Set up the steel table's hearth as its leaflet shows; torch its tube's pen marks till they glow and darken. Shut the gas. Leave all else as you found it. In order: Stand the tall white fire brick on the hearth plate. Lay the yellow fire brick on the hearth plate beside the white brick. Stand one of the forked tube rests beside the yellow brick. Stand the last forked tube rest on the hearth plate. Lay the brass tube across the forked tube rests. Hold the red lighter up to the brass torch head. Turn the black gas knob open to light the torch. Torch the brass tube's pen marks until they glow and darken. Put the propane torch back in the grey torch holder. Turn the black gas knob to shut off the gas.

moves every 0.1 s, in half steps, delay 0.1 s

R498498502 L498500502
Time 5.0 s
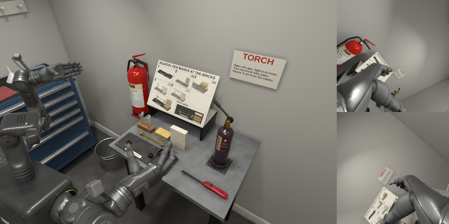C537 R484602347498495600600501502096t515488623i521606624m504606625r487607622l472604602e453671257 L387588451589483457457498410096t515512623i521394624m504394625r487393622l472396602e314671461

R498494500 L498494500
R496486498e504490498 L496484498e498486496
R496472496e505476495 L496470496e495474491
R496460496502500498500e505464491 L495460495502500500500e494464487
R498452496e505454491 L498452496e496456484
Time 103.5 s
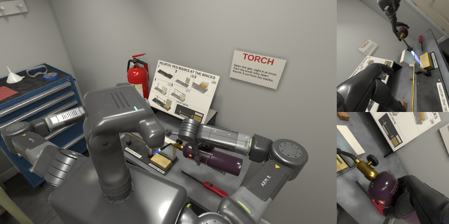C537 R532668392517595475544515589064t516511626i522591627m505588625r488593621l474593608e585617346 L448671449542587528409539515095t515509624i524398625m507398625r490460566l479461559e353629386

hold
hold
hold
hold
R500490496
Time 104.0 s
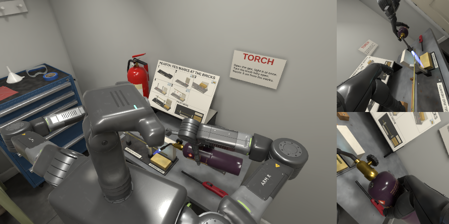C537 R532668392517595475544515589064t516511626i522591627m505588625r488593621l474593608e585616346 L448671449541587528409539515095t515509624i524398625m507398625r490460566l479461559e354628386

hold
hold
hold
hold
hold
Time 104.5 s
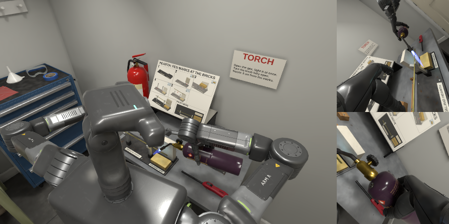C537 R532668392517595475544515589064t516511626i522591627m505588625r488593621l474593608e584616346 L448671449541587528409539515095t515509624i524398625m507398625r490460566l479461559e354628386

hold
hold
hold
hold
Rt498524498i499486501l500501500
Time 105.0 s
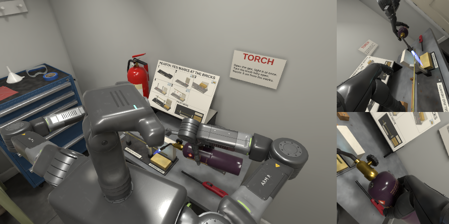C537 R532668392517595475544515589064t516511626i522591627m505588625r488593621l474593608e584616346 L448671449541587528409539515095t515509624i524398625m507398625r490460566l479461559e354628386

hold
Rl499499500
hold
Rt500524498l499501500
hold
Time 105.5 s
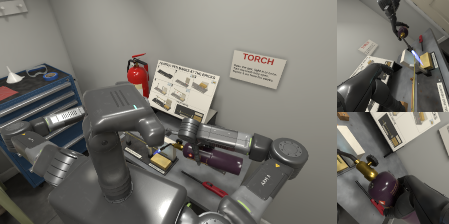C537 R532668392517595475544515589064t515511626i521591627m505589625r488593621l473593608e584616346 L448671449541587528409539515095t515509624i524398625m507398625r490460566l479461559e354628386

hold
hold
Rl500498501
hold
hold
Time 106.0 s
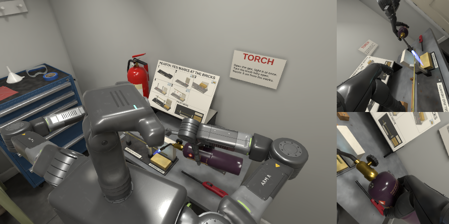C537 R532668392517595475544515589064t515511626i521591627m505589625r488593621l473593608e584616346 L448671449541587528409539515095t515509624i524398625m507398625r490460566l479461559e354628386

hold
hold
Rt501525497i499486501l500501500
hold
hold
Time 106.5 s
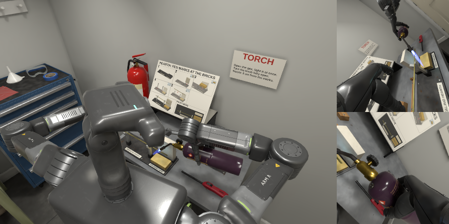C537 R532668392517595475544515589064t515511626i521591627m505589625r488593621l473593608e584616346 L448671449541587528409539515095t515509624i524398625m507398625r490460566l479461559e354628386

hold
hold
hold
hold
hold
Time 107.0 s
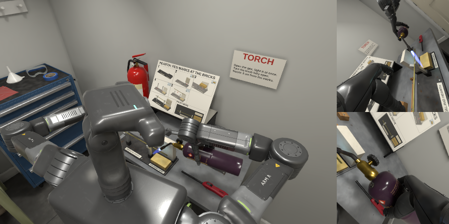C537 R532668392517595475544515589064t516512626i521592627m505589625r488593621l473593608e584616346 L448671449541587528409539515095t515509624i524398625m507398625r490460566l479461559e354628386

hold
hold
hold
hold
hold
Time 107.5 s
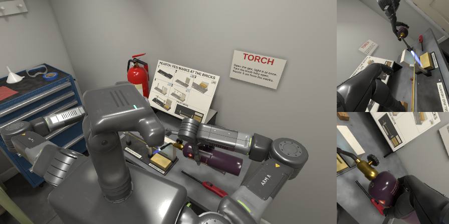C537 R532668392517595475544515589064t516512626i521592627m505589625r488593621l473593608e584616346 L448671449541587528409539515095t515509624i524398625m507398625r490460566l479461559e354628386

hold
hold
hold
hold
Rt499524497l501501500
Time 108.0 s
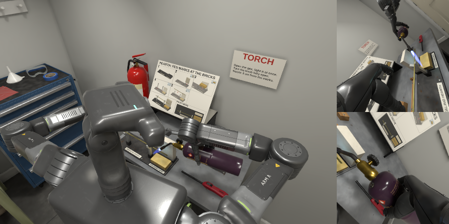C537 R532668392517595475544515589064t516512626i521592627m505589625r488593621l473593608e584616346 L448671449541587528409539515095t515509624i524398625m507398625r490460566l479461559e354628386

hold
Rt499524498l499500500
hold
hold
hold
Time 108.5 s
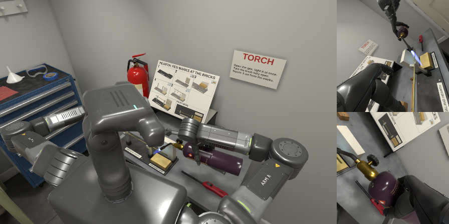C537 R532668392517595475544515589064t515511626i521591627m505589626r488593621l472593608e584616346 L448671449541587528409539515095t515509624i524398625m507398625r490460566l479461559e354628386

hold
hold
hold
hold
hold
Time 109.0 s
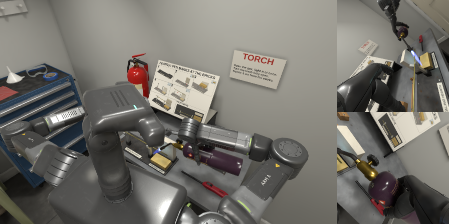C537 R532668392517595475544515589064t515511626i521592627m505589626r488593621l472593608e584616346 L448671449541587528409539515095t515509624i524398625m507398625r490460566l479461559e354628386

hold
hold
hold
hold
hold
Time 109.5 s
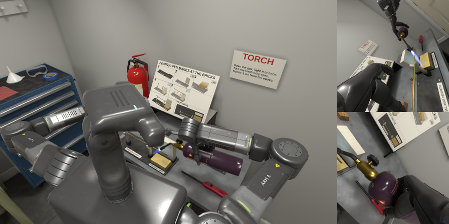C537 R532668392517595475544515589064t515511626i521592627m505589626r488593621l472593608e584616346 L448671449541587528409539515095t515509624i524398625m507398625r490460566l479461559e354628386

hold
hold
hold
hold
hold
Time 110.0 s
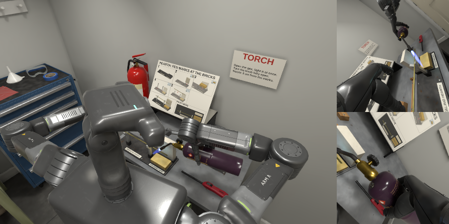C537 R532668392517595475544515589064t515511626i521592627m505589626r488593621l472593608e584616346 L448671449541587528409539515095t515509624i524398625m507398625r490460566l479461559e354628386

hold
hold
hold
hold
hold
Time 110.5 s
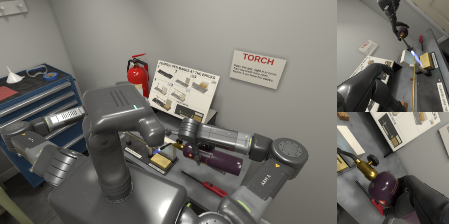C537 R532668392517595475544515589064t515511626i521592627m505589626r488593621l472593608e584616346 L448671449541587528409539515095t515509624i524398625m507398625r490460566l479461559e354628386

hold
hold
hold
R504494496e504494498
Re502486498
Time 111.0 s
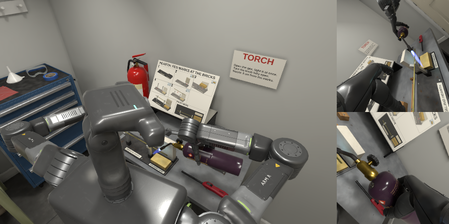C537 R532668392517595475544515589064t515511626i521592627m505589626r488593621l472593608e584616346 L448671449541587528409539515095t515509624i524398625m507398625r490460566l479461559e354628386

R504494496
hold
hold
hold
hold
